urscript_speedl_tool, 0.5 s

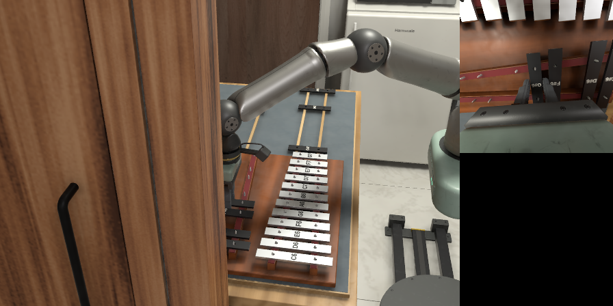R -26 798 1060, 1 100 0, -21 0 -98, 27. Base. Camera 1714, -2 53 85, 100 3 0

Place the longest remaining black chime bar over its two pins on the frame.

speedl(in_tool([0.010, -0.039, -0.075, 0.00, 0.00, 0.00]), a=5)
rq_move(193)
set_base([0.000, 0.000, 0.000])
